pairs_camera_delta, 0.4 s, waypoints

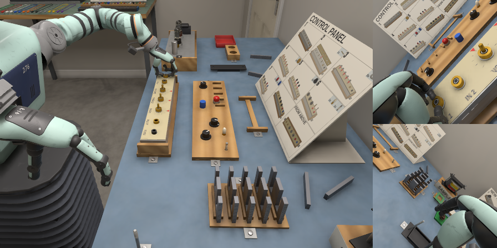R -159 68 353, 1 81 59, 100 0 -2, 81, tips 13 -10 103, 18 89 104, 3 90 105. L -74 -173 952, 1 81 59, -100 -1 3, 5, tips 14 -26 90, 15 -51 91, 6 -36 59. Base. Camera 457, -1 -81 -59

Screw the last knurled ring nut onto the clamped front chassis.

R: position x=+0 y=+0 z=+0 | L: position x=+0 y=+0 z=+0 rotation rx=+0.0 ry=+0.8 rz=+0.6 grip=-5 thumb thumb_x=+2 thumb_y=-16 thumb_z=-8 index index_x=+3 index_y=+16 index_z=-9 middle middle_x=+0 middle_y=+0 middle_z=-4 | base forward=+0 left=+0 turn_left=+0.0
